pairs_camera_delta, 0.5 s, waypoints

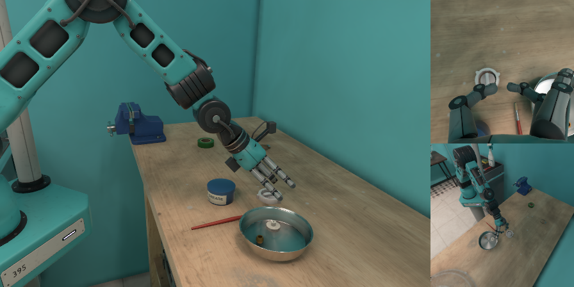R 136 84 746, 64 66 40, 27 29 -92, 13, tips 0 -15 108, 19 86 109, 0 13 110, -19 84 111. Camera 432, 3 -93 -37

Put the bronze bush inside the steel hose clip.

position x=-54 y=+73 z=-141 rotation rx=-2.5 ry=+2.1 rz=+9.8 grip=+1 thumb thumb_x=+0 thumb_y=+0 thumb_z=+0 index index_x=+0 index_y=+1 index_z=-1 middle middle_x=+0 middle_y=+0 middle_z=+0 ring ring_x=+0 ring_y=+3 ring_z=-3
